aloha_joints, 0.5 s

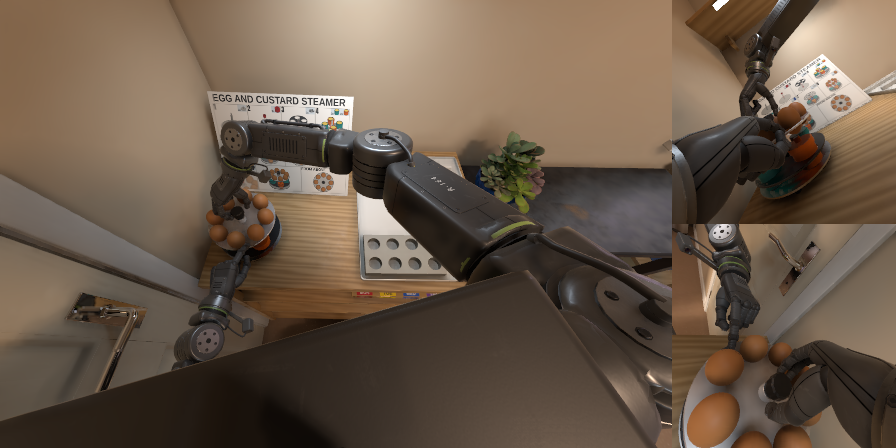R joints 74 -4 -87 53 107 -64 -63, 497 150 137, 0 -2 -100, -37 93 -2, 35, tips 12 15 104, 20 63 105, 5 63 105, -8 35 49, -18 34 45. L joints -37 12 -2 126 48 -15 -30, 370 158 66, 56 -30 -77, -78 11 -61, 0, tips 28 -65 79, 24 -92 102, 4 -33 53, -8 -32 50, -19 -32 46. Torso joints 799. Base. Head -15 60. Camera 117 -17 632, 48 -13 -87, -26 -97 0
[-0.653, 0.207, -0.034, 2.196, 0.829, -0.268, -0.528, 0.00, 0.028, -0.065, 0.079, 0.024, -0.092, 0.102, 0.004, -0.033, 0.053, -0.008, -0.032, 0.050, -0.019, -0.032, 0.046, 1.294, -0.069, -1.526, 0.923, 1.867, -1.123, -1.105, 0.44, 0.012, 0.015, 0.104, 0.020, 0.063, 0.105, 0.005, 0.063, 0.105, -0.008, 0.035, 0.049, -0.018, 0.034, 0.045, 0.799, 0.000, 0.000, 0.000, -0.260, 1.047]

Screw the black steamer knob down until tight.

[-0.650, 0.195, -0.030, 2.198, 0.819, -0.284, -0.527, 0.00, 0.028, -0.065, 0.080, 0.023, -0.087, 0.104, 0.004, -0.033, 0.053, -0.008, -0.032, 0.050, -0.019, -0.032, 0.045, 1.341, -0.041, -1.625, 0.978, 1.956, -1.027, -1.057, 0.36, 0.013, 0.017, 0.104, 0.020, 0.065, 0.106, 0.006, 0.054, 0.105, -0.009, 0.034, 0.056, -0.017, 0.033, 0.050, 0.798, 0.000, 0.000, 0.000, -0.260, 1.047]
